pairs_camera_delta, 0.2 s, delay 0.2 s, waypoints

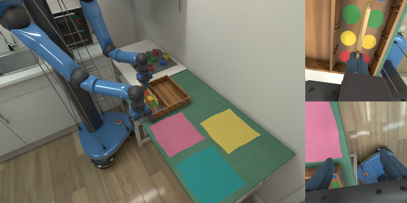R -60 119 952, 7 70 71, -86 40 -32, 94. L -47 -100 1206, 7 69 72, -87 39 -29, 4. Base. Camera 920, -7 -70 -71

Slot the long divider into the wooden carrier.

R: position x=+0 y=+0 z=+0 rotation rx=+0.1 ry=+0.5 rz=+0.4 | L: position x=+3 y=+30 z=+10 rotation rx=-0.4 ry=+0.1 rz=+0.0 grip=-3 | base forward=+0 left=+0 turn_left=+0.0
